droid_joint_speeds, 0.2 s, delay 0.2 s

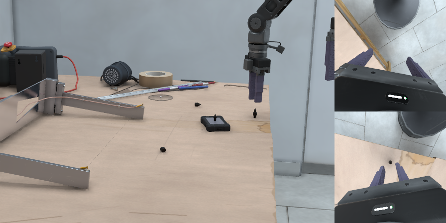R joints 71 -1 0 123 -10 39 -46, 168 -554 75, 0 0 -100, 32 95 0, 36. L joints -52 18 -19 101 -11 72 37, 417 11 262, 0 0 -100, 0 100 0, 110. Torso joints 497. Camera 1532 817 518, -56 -79 -25, -81 58 1

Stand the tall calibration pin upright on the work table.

[0.00, 0.00, 0.00, 0.00, 0.00, 0.00, 0.00, 0.68, 0.00, 0.00, 0.00, 0.00, 0.00, 0.00, 0.00, 0.00, 0.000]
